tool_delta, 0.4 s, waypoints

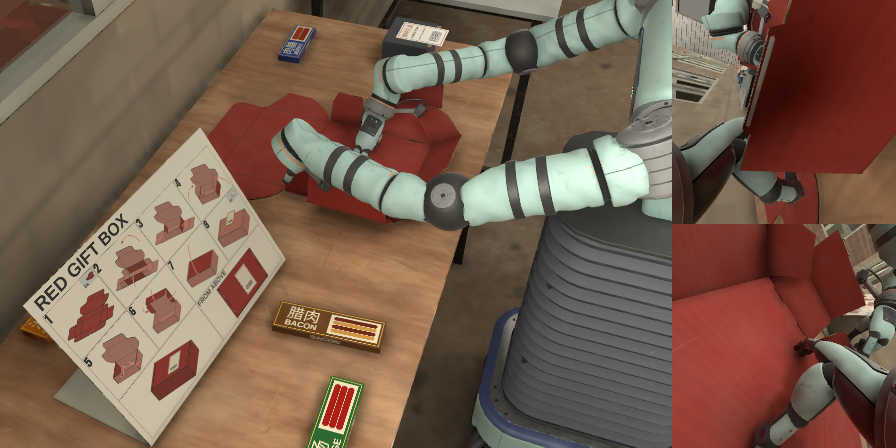R 55 1036 1182, -19 98 8, -46 -2 -89, 81, tips 13 -32 88, 18 110 89, 3 111 91. L -85 970 1079, -38 91 15, -36 1 -93, 15, tips 14 -20 90, 14 -59 91, 5 -37 62. Base. Camera 1033, 0 72 70, 100 0 0

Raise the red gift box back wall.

R504498515501501500500t507512508i501496503m502493505 L505500515500500500501t501500500i500500501m500500500 B500500500
